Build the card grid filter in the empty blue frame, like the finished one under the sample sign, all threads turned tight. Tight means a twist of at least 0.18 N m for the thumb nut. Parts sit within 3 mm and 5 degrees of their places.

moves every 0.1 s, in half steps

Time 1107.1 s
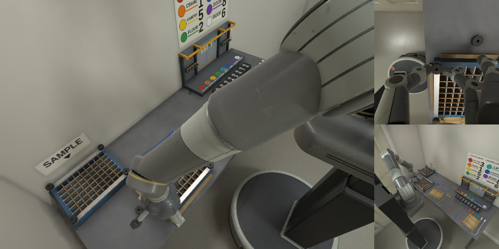C550 R473672298500600500435500576020t500477675i530595676m500521677r470594676e539530290

R502500502500600500500
R502502502500600500500
R502500502502600500500
R504500502502600500500
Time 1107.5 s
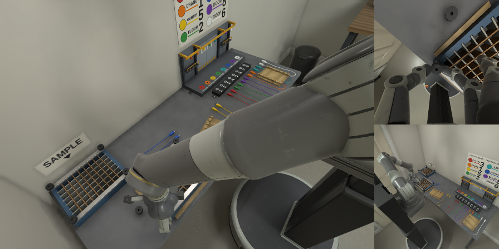C550 R473672298500600500508500600020t500477675i530595676m500521677r470594676e543535281

R504500500500602500500e523534458
R504500500500600500500
R504502500500600500500
R502502500500594500500
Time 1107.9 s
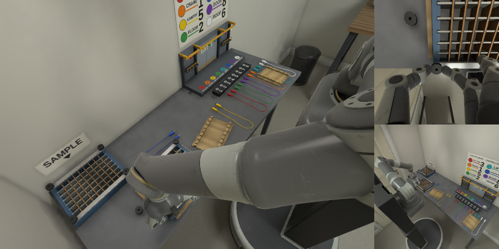C550 R473672298500600500577500564020t500477675i530595676m500521677r470594676e548543273

R502500500500556500500
R502500500500516500500
hold
hold
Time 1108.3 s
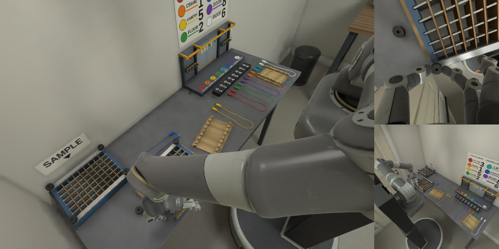C550 R473672298500600500590500543020t500477675i530595676m500521677r470594676e549545271

R502500500500496500500t500507498m500489497
R502500500500490500500t500501500m500499500
R502500502500472500500t500498500m500501500
R502500502500450500500t500497500m500503500
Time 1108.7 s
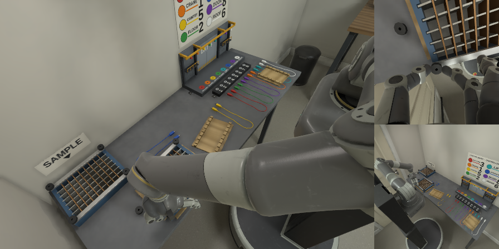C550 R473672298500600500585501553023t500476676i530595676m500522678r470594676e549544272

R502502502502426500500t500497500m500503500e489478519
R500500502502406500500
R500498500500398500500t500499499
R498498502500396500500e479470536
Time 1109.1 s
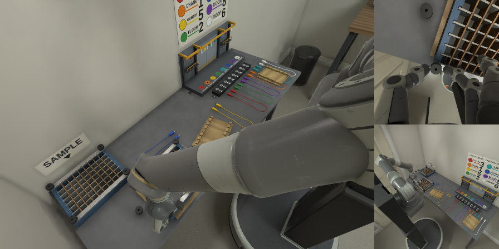C550 R473672298500600500533500595029t500473676i530595676m500525678r470594676e545537278

R498500502500396500500t500499500i500511494m500501500r500511494
R500500500500398498500t500499500i500514493r500514493
R500498500500398498500
R498498500500398500500i500513492m500501500r500514491
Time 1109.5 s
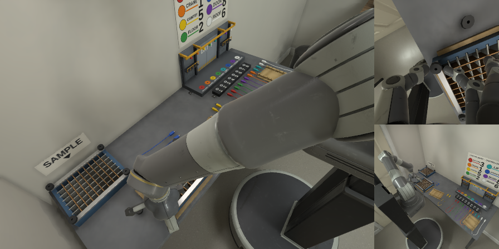C550 R473672298500600500453500588030t500472676i530607670m500525678r470606670e540531287

R498498500500398500500i500513491r500513491e483480539
R500500500500396500500i500513491m500501500r500513491
R500500500500396500500i500509493r500509493
R500498500500398500500i500505496r500505496
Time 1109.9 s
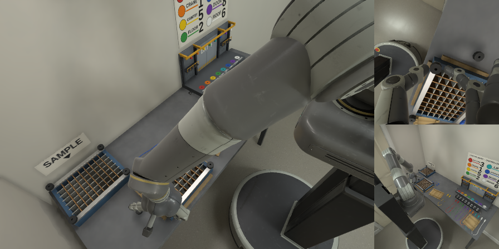C550 R473672298499600500404499527032t500471676i530622660m500526678r470622659e536526297

R500500500500398498500i500503497r500502498e483488539
R502500500500398498500t500499500r500505496
R500500498500398500500
R500498500500398500500i500501499r500503497
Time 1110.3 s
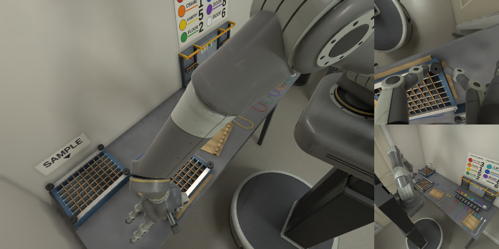C550 R473672298500600500414500448032t500471676i530624657m500527678r470624658e532524306

R502500500500398498500
R502500500500398498500e487498537
R502500500500398500500
R502500500500398500500
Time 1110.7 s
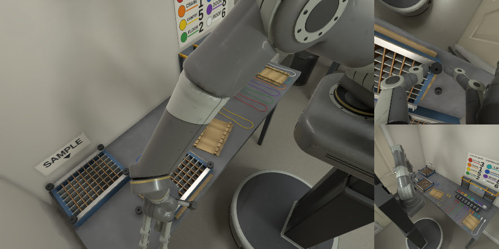C550 R473672297500600500479500402033t500471676i530625657m500527678r470625657e529523315

R500500502500398500500
R500500502500398500500
R502500502500398500500e489502537
R502500500500400498500
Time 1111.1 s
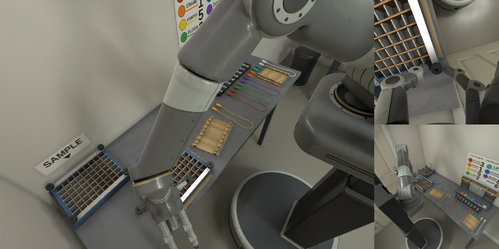C550 R473672298499600500556501417033t500471676i530625657m500527678r470625657e526523324

R502500500500398498500
R500500502498406500500
R502500502498444500500
R502500500500482500500
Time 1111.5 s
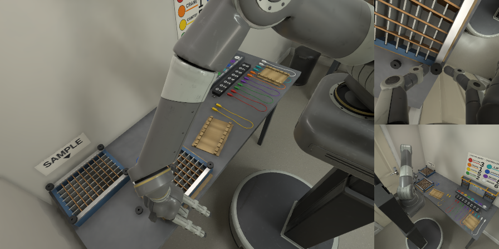C550 R474672298500600500595500468033t500471676i530625657m500527678r470625657e524525332

hold
hold
Rt500504500m500497500
R500498502m500496500
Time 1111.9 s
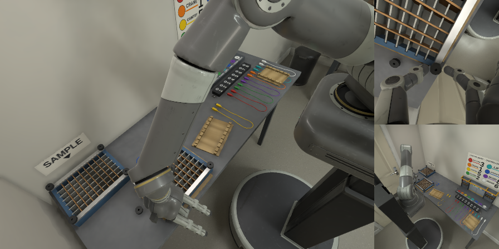C550 R474672298500600500595500469032t500471676i530625657m500526678r470625657e524525332

Rt500504500m500496500
R500500500t500504500m500496500
Rt500501500m500499500r500499501
Rt500506498i500496504m500491497r500496504
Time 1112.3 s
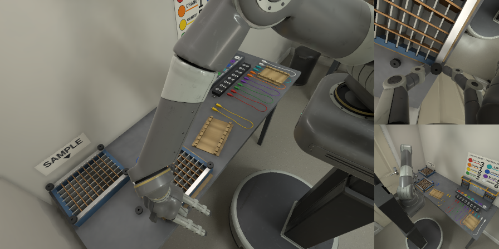C550 R474672298500600500595500469025t500474676i530625657m500523678r470625657e524525332

Rt500512496i500493506m500482493r500493506
Rt500515494i500493506m500478491r500493506
R500500500500508500500t500514495i500492506m500480492r500492506
R500500500500544500500t500515495i500492506m500479492r500492506e506494477
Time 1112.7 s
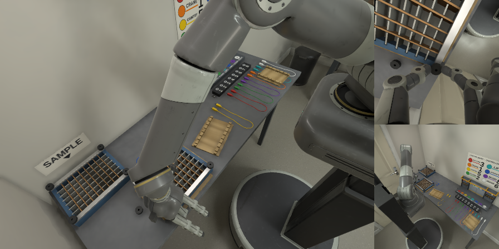C550 R474672298500600500592500462021t500476675i530616664m500521677r470616664e524525332

R500498498500582500500i500492506r500492506
R500498498500598500500i500492505r500492505
R498500498500600500500i500492505r500492505
R498500500500600500500i500492505r500492505
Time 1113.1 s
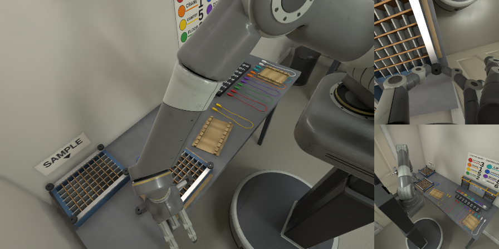C550 R473672297500600500541500409021t500476675i530606671m500521677r470606671e526523324

R498500500500600500500i500492505r500492505
R498500500500600500500e515498455
R498500500500600500500
R498500500500600500500
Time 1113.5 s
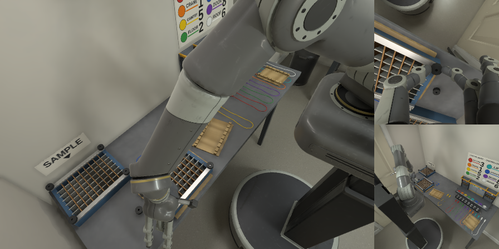C550 R473672297500600500464500407021t500476675i530600675m500521677r470600675e529523315

R500500502500600500500
R500500502500600500500
R500500502502600500500
R500500504502600500500
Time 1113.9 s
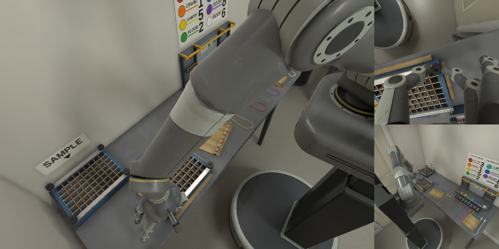C550 R473672297500600500408500460021t500477675i530600675m500521677r470599675e532524306

R500500504500600500500e517510457
R502500502500598500500
R502500504500598500500
R502500504500600500500
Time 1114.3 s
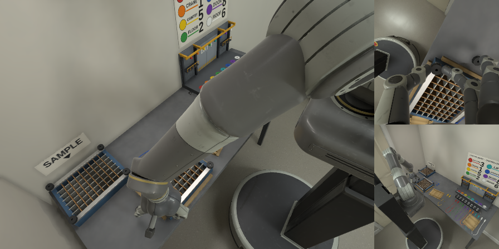C550 R473672298500600500407500536021t500477675i530600675m500521677r470599675e536527297

R504500504500600500500
R504500504500600500500
R506500504500600500500e523524454
R506500504500600500500
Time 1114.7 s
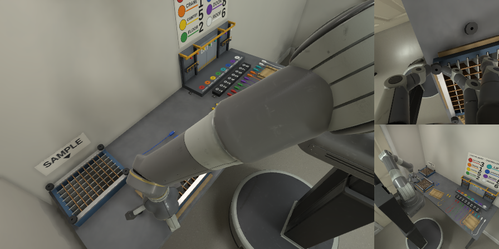C550 R473672298500600499460500592021t500476675i530600675m500521677r470599675e540531288

R506500504502600500500
R504500504502600498500
R504500504500600500500
R504500502500600500500
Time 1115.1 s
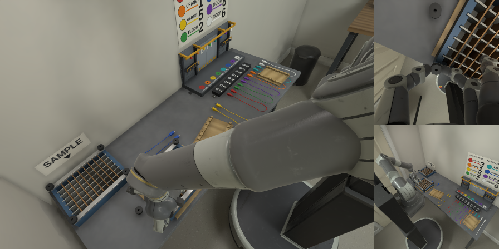C550 R473672298500600500538500593021t500476675i530600675m500520677r470599675e545537279

R506500502500600500500e521536462
R504500500500598500500
R504500500500592500500
R504500500500556500500
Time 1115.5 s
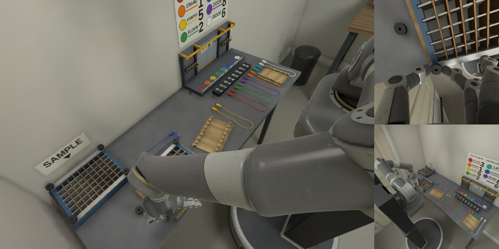C550 R473672298499600500589501545021t500476675i530600675m500520677r470599675e549545272

hold
R502500498500502498500
hold
hold
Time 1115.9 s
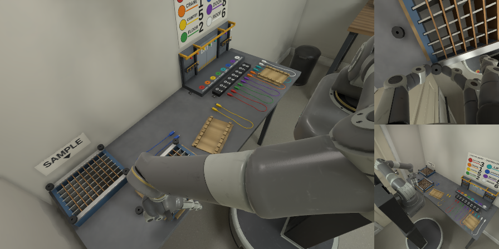C550 R473672298500600500591500542021t500476675i530600675m500521677r470599675e549546271

R502500500500494500500t500510497m500483494
R504500500500486500500t500504499m500494498
R504500498500470500500t500499500m500501500
R502500500500450500500t500498500m500502500e495486510
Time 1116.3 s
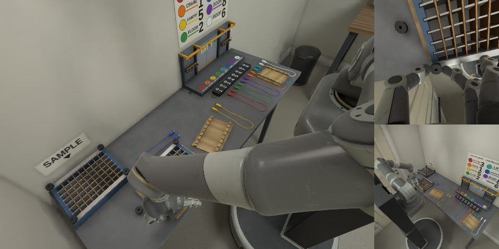C550 R473672298500600500582500557024t500475676i530600675m500522678r470599675e549544272

R502500500500426500500t500497500m500503500
R500500502500406500500m500503500
R498500502500398500500
R498500502500398500500i500505497m500502500r500505497
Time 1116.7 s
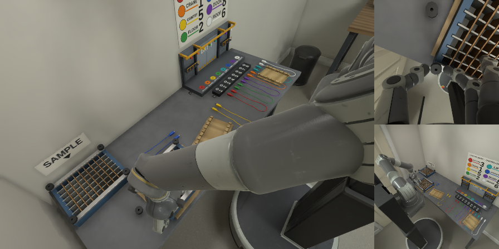C550 R473672298500600500524500597030t500472676i530600675m500525678r470600675e545538278

R500498502500400500500i500510494r500510494
R500498500500400500500t500499500i500514491m500501500r500514491e483474533
R500498500500400500500i500514490m500501500r500514490
R500500500500400500500i500512491r500513491
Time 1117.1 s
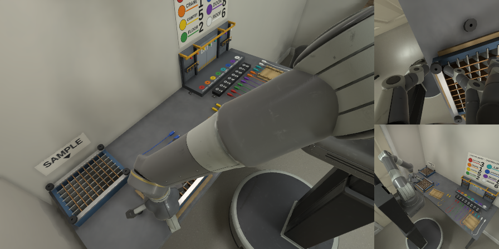C550 R473672298500600500447500585031t500471676i530614665m500526678r470614665e541532286

R498500500500400500500i500510492m500501500r500510492
R500500500500398500500i500508494r500507494
R500498500500400500500i500505496r500505496
R500498500500400500500
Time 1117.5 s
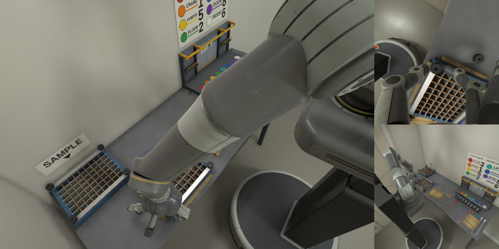C550 R473672298499600500402500522032t500471676i530624658m500527678r470624658e536527296

R500498500500398500500i500501499e485490535
R502500500500400498500
R502500498500400500500
R500500500500400500500
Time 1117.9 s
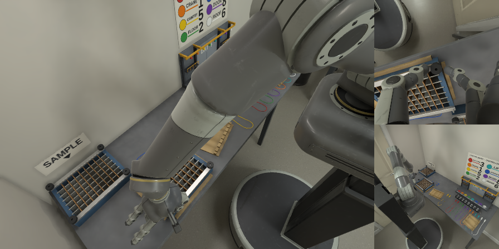C550 R473672297500600500417500445032t500471676i530624657m500527678r470625657e533524305

R500500502500400500500
R500500500500400500500
R502500500500400500500
R502500500500400500500
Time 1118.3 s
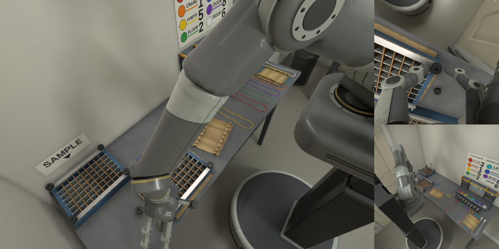C550 R473672297500600500481500402032t500471676i530625657m500527678r470625657e529523315

R502498500500400500500e489500533
R502498500500400500500
R502500500500400500500
R502502502500400500500
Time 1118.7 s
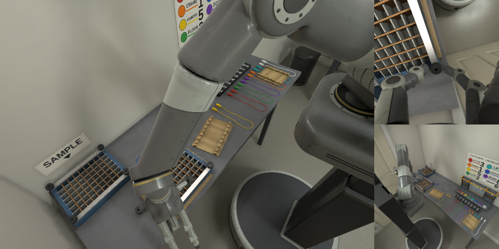C550 R474672297500600500557500418032t500471676i530625657m500527678r470625657e527523323

R502500502500400500500
R500500502500408500500
R500500500500444500500
hold
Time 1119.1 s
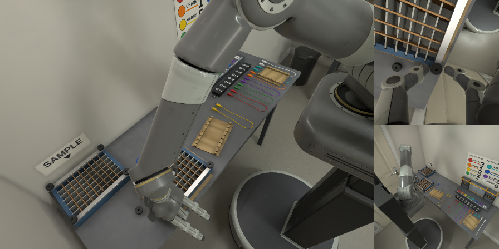C550 R473672298500600500592500460032t500471676i530625657m500527678r470625657e524524331

hold
hold
R500500502500500500500t500505500m500496500
hold
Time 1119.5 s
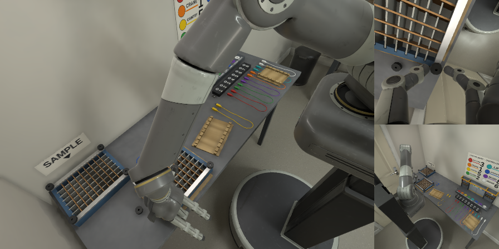C550 R474672298500600500592500460029t500473676i530625657m500525678r470625657e524524331

Rt500505500m500495500
Rt500501500m500499500
Rt500504498i500498501m500495498r500499501
Rt500509496i500494505m500487495r500496503
Rt500515494i500493506m500479491r500492507
